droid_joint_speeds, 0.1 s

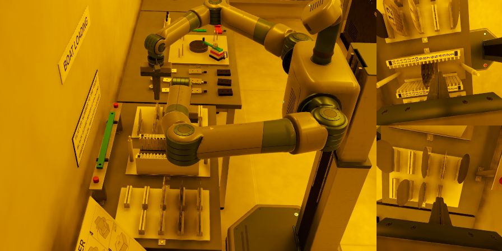R joints 94 48 -101 97 92 -82 -42, 630 -312 100, 0 0 -100, 100 0 0, 0. L joints 92 17 -96 109 89 -84 2, 516 -2 104, 0 0 -100, -100 0 0, 0. Torso joints 683. Base. Camera 476 1219 1191, 1 -77 -63, -100 -2 2

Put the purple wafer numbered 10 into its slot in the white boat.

[0.00, 0.00, 0.00, 0.00, 0.00, 0.00, 0.00, 1.00, 0.00, -0.01, 0.00, -0.02, 0.01, -0.01, -0.02, 0.92, 0.000, 0.000, 0.000, 0.00]
